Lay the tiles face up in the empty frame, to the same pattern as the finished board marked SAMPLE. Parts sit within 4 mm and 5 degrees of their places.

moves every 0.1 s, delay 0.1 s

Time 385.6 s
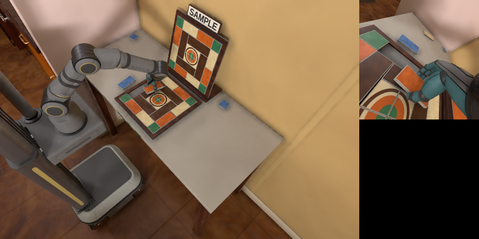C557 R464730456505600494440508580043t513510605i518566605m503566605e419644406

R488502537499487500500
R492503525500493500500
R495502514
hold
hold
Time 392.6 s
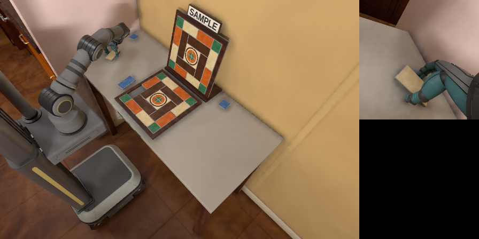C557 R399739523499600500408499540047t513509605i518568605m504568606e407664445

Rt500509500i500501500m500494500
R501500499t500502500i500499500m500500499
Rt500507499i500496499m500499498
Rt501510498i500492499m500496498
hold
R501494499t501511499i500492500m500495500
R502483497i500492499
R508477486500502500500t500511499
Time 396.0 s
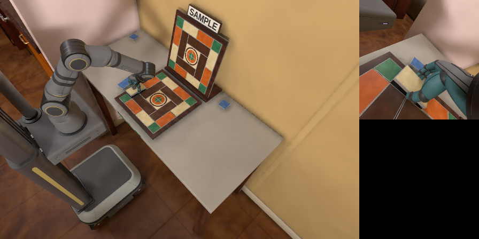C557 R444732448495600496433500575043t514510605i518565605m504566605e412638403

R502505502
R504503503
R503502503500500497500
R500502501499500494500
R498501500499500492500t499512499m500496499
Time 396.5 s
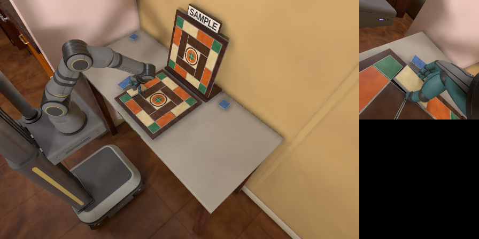C557 R444734449497600496434501575043t514510605i518565605m504566605e412638403

R498502500498500492500t499509499i500495499m500497499
R499501499499500494500t500503500i500498500m500499500
Rt501499500i500501500m500501500
R502499498t501499500i500501500m500501500
R503499497t501498500i500502500m500502500
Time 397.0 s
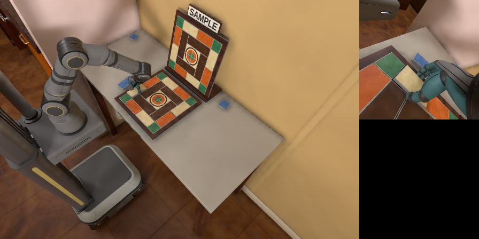C557 R444734449506600494434508575046t514508605i518567605m504567606e409636403

R504499496t500497500i500504500m500504500
R504500496i500505500m500505500
hold
hold
Rm500501500
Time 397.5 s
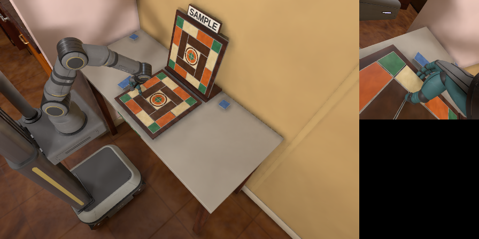C557 R445734447506600494434508575053t514506605i518571605m504572605e410636403

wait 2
R499499501
R498497502
R498492502
R499487501t500498500i500503500m500503500
R497480498500504500500t499492500i500509500m500509500
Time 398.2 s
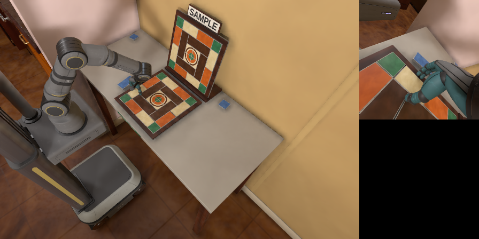C557 R445732448506600494434508575055t514505605i518572605m504573605e408635402

R495475495501509500500t499487500i500514500m500514500
R492471494502512501500t499486499i500514499m500515500
R492471493502513501500i500509499
R492472493502513501500
R492474493502514501500
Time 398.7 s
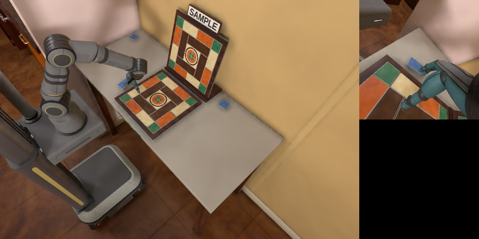C557 R442722446505600496444506583081t513491604i518589604m504589606e398630400

R491475493502514501500
R491476493501513501500
R492478493501513501500
R492480493501513501500
R492482493502514501500
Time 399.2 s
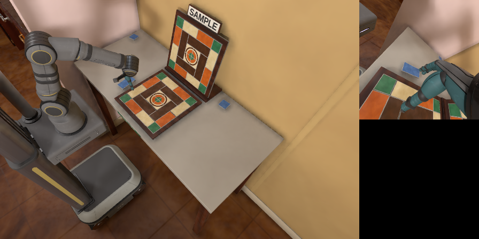C557 R439712443503600497461504592081t513490603i518589604m504590606e385626397

R492483493502514502500
R492486493502513502500
R492488493501513502500
R491489493501513501500
R492489493501513501500
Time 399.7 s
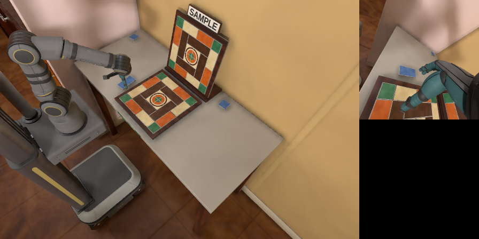C557 R435706440501600499480501598081t513490603i518589604m504590606e374625396

R494492495501509501500
hold
hold
hold
hold
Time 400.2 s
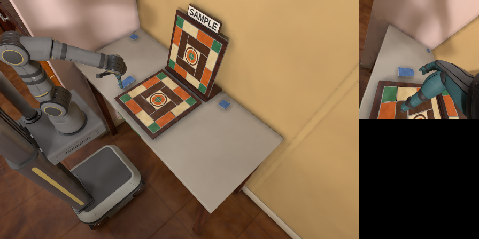C557 R433704438500600500490500599081t513490603i518589604m504590606e369625396

hold
hold
hold
hold
hold
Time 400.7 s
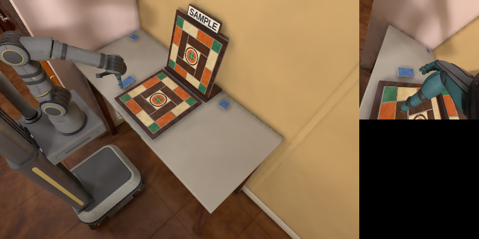C557 R433704439500600500490500599081t513490603i518589604m504590606e370625396

hold
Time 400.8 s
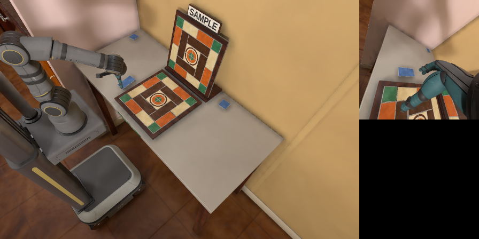C557 R433704439500600500490500599081t513490603i518589604m504590606e370625396

R501500500
done
